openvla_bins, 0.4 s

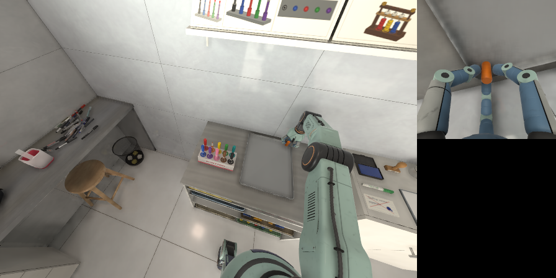R 532 23 926, 7 49 87, -41 -78 47, 24, tips 0 -19 146, 18 10 147, -18 10 146. Base. Camera 787, 0 -61 -79

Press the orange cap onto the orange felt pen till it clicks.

128 128 128 128 128 128 24 128 132 128 125 127 128 131 126 128 128 128 128
